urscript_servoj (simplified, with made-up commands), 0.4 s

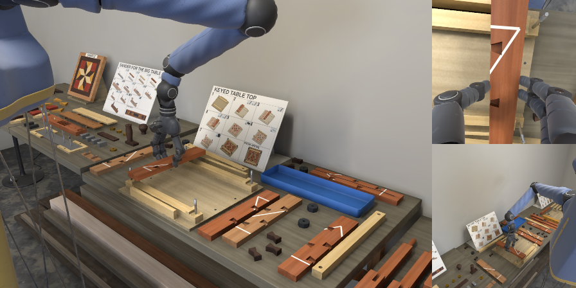R joints 72 61 -109 120 -63 -22 78, 504 -351 96, -3 3 -100, 41 91 2, 51, tips 0 -37 176, 15 37 178, -15 37 178. Torso joints 901. Base. Camera -777 -992 724, 88 31 -37, 32 -95 -2
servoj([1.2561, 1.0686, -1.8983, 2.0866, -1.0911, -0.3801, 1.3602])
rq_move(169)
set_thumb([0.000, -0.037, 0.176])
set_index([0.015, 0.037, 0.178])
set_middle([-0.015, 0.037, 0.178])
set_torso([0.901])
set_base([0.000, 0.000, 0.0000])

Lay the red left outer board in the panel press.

servoj([1.2468, 1.0704, -1.8972, 2.0823, -1.0816, -0.3847, 1.3664])
rq_move(193)
set_thumb([0.000, -0.005, 0.165])
set_index([0.015, 0.012, 0.171])
set_middle([-0.015, 0.011, 0.171])
set_base([0.000, 0.000, 0.0001])
